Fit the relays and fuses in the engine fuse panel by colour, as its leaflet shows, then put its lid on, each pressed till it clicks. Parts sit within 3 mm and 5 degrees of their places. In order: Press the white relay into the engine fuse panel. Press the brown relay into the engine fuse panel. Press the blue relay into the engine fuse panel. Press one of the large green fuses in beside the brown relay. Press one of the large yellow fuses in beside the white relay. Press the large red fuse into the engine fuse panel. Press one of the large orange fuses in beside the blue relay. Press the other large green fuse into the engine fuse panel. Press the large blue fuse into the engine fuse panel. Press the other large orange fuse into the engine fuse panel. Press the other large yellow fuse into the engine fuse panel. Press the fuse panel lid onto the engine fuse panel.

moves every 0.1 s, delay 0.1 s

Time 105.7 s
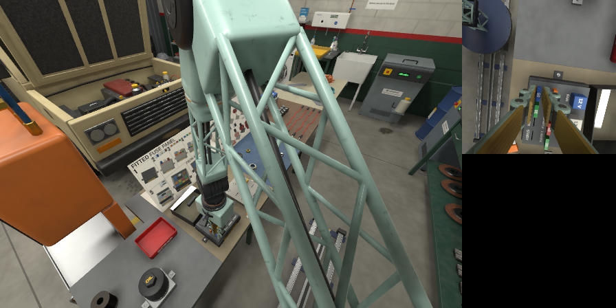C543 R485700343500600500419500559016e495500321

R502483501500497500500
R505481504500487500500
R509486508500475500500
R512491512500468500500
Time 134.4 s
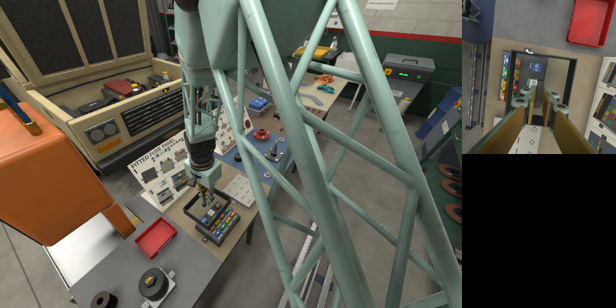C543 R475677368498600502418497556013e499490314

R523516484498502498500
R512518492
R504518498
R500516500
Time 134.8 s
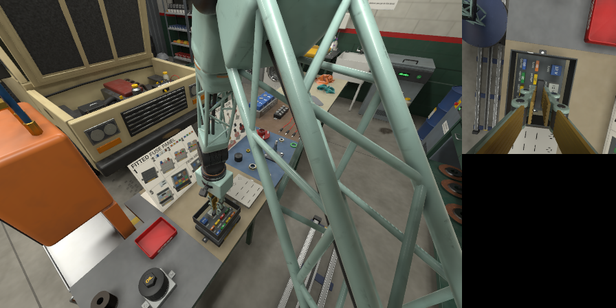C543 R484684362500600500419500559013e503491316

R499512500
R500506500
hold
hold
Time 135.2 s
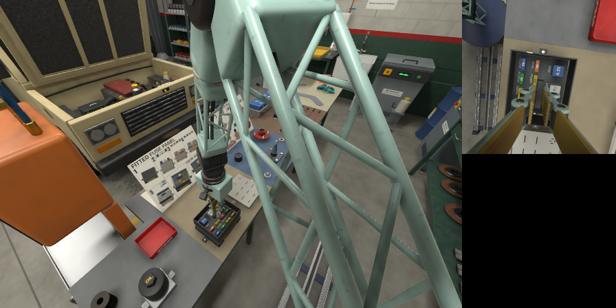C543 R484688362500600500419500559013e502495319

hold
hold
R500501500
R500502500
R500503500
